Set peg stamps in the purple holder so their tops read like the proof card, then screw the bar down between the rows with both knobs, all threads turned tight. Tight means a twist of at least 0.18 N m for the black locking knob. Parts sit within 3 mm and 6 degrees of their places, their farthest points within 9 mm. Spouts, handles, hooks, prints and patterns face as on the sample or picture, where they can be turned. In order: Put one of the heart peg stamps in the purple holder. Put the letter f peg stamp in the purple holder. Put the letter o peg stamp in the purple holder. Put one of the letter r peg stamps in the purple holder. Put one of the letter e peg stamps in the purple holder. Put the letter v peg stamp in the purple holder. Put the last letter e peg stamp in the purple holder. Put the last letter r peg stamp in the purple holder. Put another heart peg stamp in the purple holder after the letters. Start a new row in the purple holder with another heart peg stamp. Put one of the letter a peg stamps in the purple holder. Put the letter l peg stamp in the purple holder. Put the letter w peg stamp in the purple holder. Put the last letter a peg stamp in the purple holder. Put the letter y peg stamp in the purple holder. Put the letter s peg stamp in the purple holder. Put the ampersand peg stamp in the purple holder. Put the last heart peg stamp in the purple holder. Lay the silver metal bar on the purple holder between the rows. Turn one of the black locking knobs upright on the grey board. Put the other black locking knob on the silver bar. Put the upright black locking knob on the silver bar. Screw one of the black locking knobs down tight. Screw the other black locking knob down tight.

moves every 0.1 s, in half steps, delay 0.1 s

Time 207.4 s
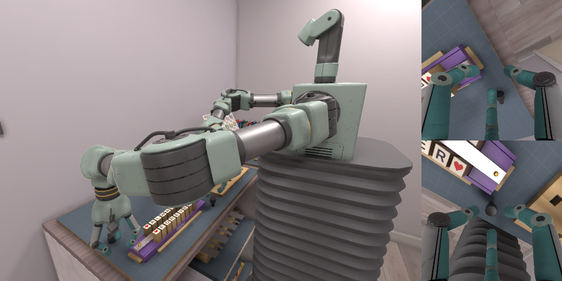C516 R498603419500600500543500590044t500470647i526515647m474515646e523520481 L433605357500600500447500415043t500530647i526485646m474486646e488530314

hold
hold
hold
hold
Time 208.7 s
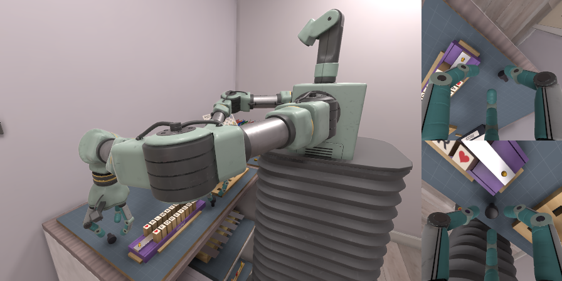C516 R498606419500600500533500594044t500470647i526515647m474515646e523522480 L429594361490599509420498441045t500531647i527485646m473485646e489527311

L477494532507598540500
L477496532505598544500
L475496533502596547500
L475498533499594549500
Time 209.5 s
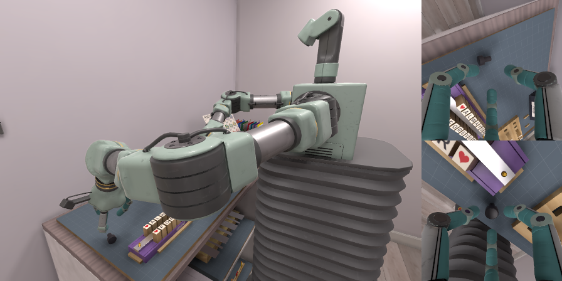C516 R498606419500600500533500594044t500470647i526515647m474515646e523522480 L420594371467588532416456532045t500531647i527485646m473485646e493529307

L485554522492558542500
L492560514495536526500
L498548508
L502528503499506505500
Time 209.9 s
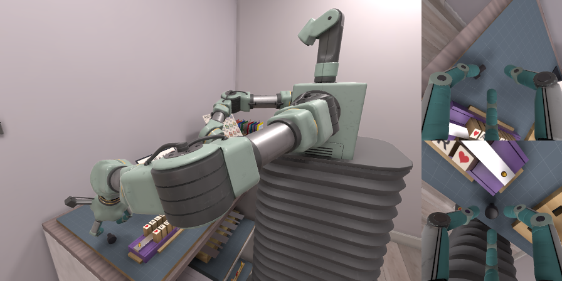C516 R498606419500600500533500594044t500470647i526515647m474515646e523522480 L417602374460582540440443557045t500531647i527485646m473485646e494532307

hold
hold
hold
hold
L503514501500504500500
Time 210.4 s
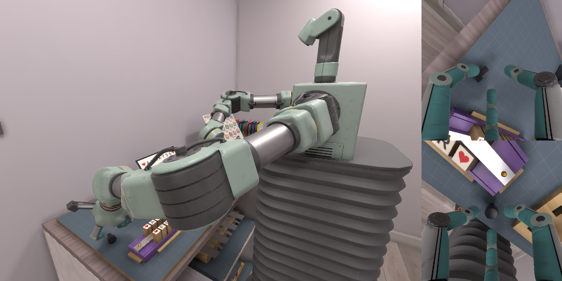C516 R498606419500600500533500594044t500470647i526515647m474515646e523522480 L417605374459582541442442558045t500531647i527485646m473485646e493534307

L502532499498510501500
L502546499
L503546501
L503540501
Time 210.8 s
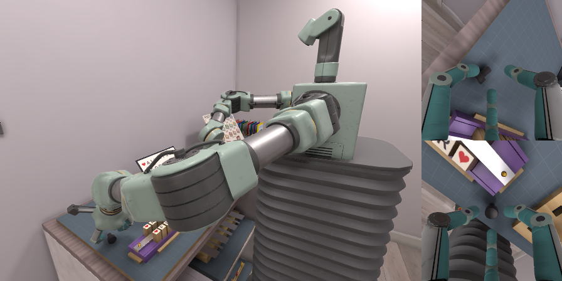C516 R498606419500600500533500594044t500470647i526515647m474515646e523522480 L417608374461582542444443560045t500531647i527485646m473485646e493535308

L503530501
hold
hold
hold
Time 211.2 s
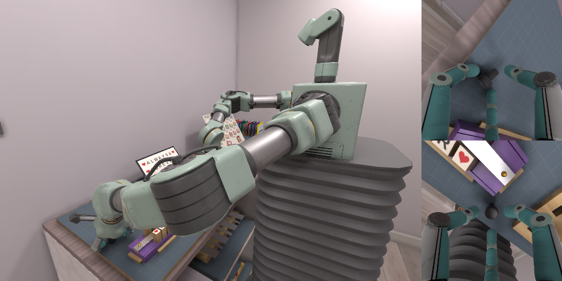C516 R498606419500600500533500594044t500470647i526515647m474515646e523522480 L417614374461582542445443561045t500531647i527485646m473485646e492538310

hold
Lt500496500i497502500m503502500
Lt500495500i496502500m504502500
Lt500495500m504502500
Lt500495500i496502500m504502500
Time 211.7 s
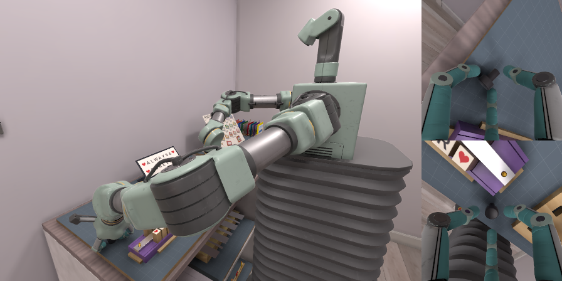C516 R498606419500600500533500594044t500470647i526515647m474515646e523522480 L417615374461582542445443561041t500528647i525486646m475486646e492538310

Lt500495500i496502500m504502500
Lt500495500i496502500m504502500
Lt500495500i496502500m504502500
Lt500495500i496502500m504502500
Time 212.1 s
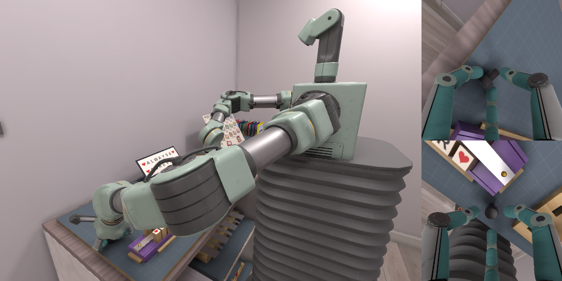C516 R498606419500600500533500594044t500470647i526515647m474515646e523522480 L417615374461582542445443561030t500522647i521488646m480488646e492538310

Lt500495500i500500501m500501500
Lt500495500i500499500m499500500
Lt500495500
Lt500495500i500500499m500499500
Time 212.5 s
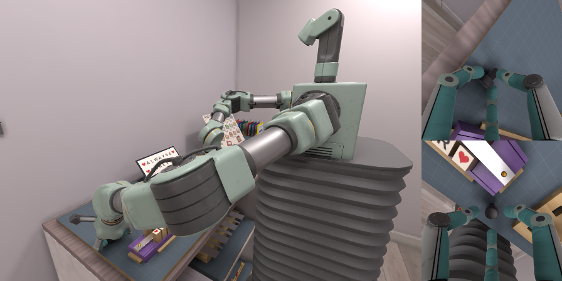C516 R498606419500600500533500594044t500470647i526515647m474515646e523522480 L417615374461582542445443561025t500516647i520489647m480489647e492538310

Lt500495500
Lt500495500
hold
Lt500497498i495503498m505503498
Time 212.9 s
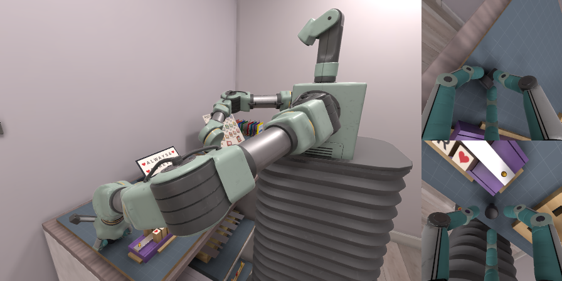C516 R498606419500600500533500594044t500470647i526515647m474515646e523522480 L417615374461582542445443561022t500511647i520489647m480489647e492538310

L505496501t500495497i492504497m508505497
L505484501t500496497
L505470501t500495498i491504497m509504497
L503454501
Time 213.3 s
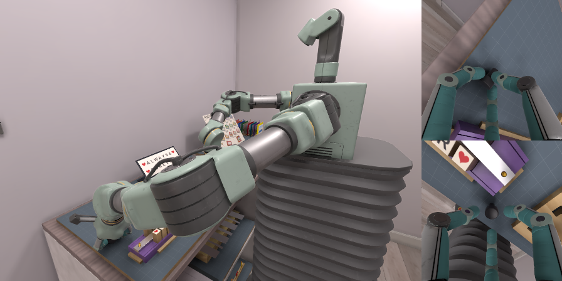C516 R498606419500600500533500594044t500470647i526515647m474515646e523522480 L417614374461582542445443561017t500508646i519490646m481490646e492538310

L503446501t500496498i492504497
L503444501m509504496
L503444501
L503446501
